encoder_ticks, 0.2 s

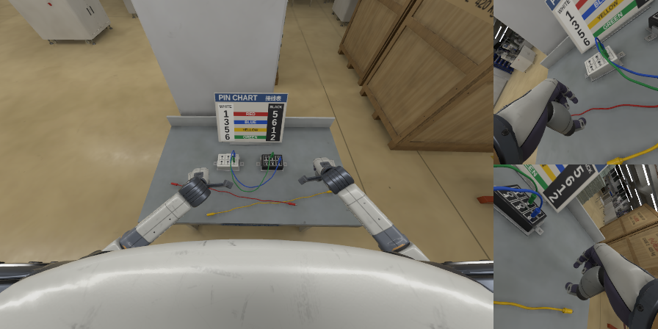R joints -4 39 -20 112 2 -61 33, 479 -317 95, 9 -22 -97, 100 0 10, 21, tips 15 21 124, 15 72 125, 6 43 74, -10 41 66, -21 40 59. L joints 2 31 -41 121 -11 -83 58, 422 174 104, 3 8 -100, -98 -19 -5, 22, tips 15 -21 124, 15 -72 125, 7 -44 74, -10 -40 66, -21 -39 60. Torso joints 853. Base. Head 0 58. Camera 118 0 750, 53 0 -85, 0 -100 0
2001,2487,1826,3322,2065,1353,2420,21,15,21,124,15,72,125,6,43,74,-10,41,66,-21,40,59,2072,2401,1583,3423,1922,1109,2710,22,15,-21,124,15,-72,125,7,-44,74,-10,-40,66,-21,-39,60,853,0,0,2048,2048,2707

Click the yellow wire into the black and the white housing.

1943,2507,1821,3325,1970,1385,2423,22,15,21,124,15,72,125,6,43,74,-10,41,66,-21,40,59,2058,2348,1486,3401,1770,1003,2706,22,15,-22,124,15,-72,125,7,-44,74,-10,-40,65,-21,-39,59,853,0,0,2048,2047,2706
